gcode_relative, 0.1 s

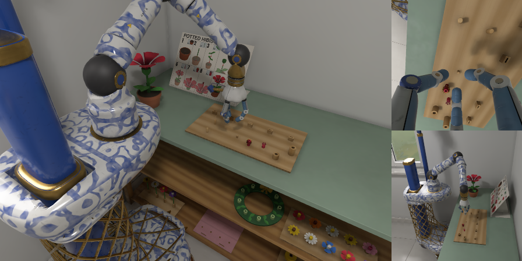R 425 -232 109, -1 0 -100, 98 -22 -1, 31, tips 0 -24 146, 20 12 146, -21 12 147. Camera -336 -548 669, 67 43 -61, 54 -84 0

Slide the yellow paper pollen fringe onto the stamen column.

G91 G1 X-1.1 Y-19.5 Z-9.1 A0.0 B-0.1 C-3.7 S31.1
